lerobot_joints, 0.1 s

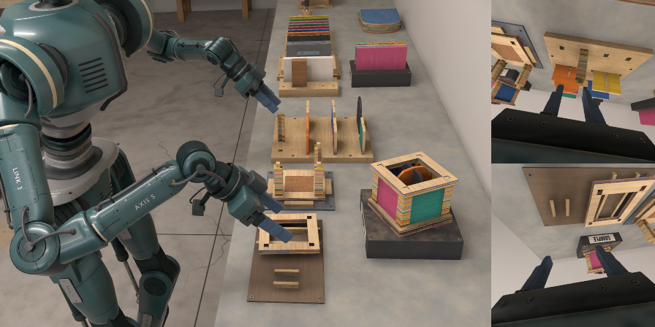R joints 30 38 -29 109 41 -71 14, 553 -197 130, 63 28 -73, -40 92 0, 82. L joints -14 57 1 136 28 -70 44, 416 334 119, 69 5 -73, -7 100 0, 36. Torso joints 486. Base. Camera 759 -1009 758, -27 82 -51, 96 27 -6
{"right_j1.pos": 30.0, "right_j2.pos": 38.1, "right_j3.pos": -28.8, "right_j4.pos": 108.9, "right_j5.pos": 40.6, "right_j6.pos": -70.8, "right_j7.pos": 13.6, "right_grip.pos": 75, "left_j1.pos": -14.1, "left_j2.pos": 57.5, "left_j3.pos": 1.1, "left_j4.pos": 135.6, "left_j5.pos": 28.3, "left_j6.pos": -69.6, "left_j7.pos": 43.9, "left_grip.pos": 33, "t1.pos": 486.2, "forward.pos": 0.0, "left.pos": 0.0, "turn_left.pos": 0.0}

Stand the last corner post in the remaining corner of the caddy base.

{"right_j1.pos": 30.0, "right_j2.pos": 38.1, "right_j3.pos": -28.8, "right_j4.pos": 109.0, "right_j5.pos": 40.6, "right_j6.pos": -70.8, "right_j7.pos": 13.6, "right_grip.pos": 75, "left_j1.pos": -15.8, "left_j2.pos": 54.6, "left_j3.pos": 0.3, "left_j4.pos": 136.3, "left_j5.pos": 22.3, "left_j6.pos": -72.4, "left_j7.pos": 47.9, "left_grip.pos": 33, "t1.pos": 486.2, "forward.pos": 0.0, "left.pos": 0.0, "turn_left.pos": 0.0}
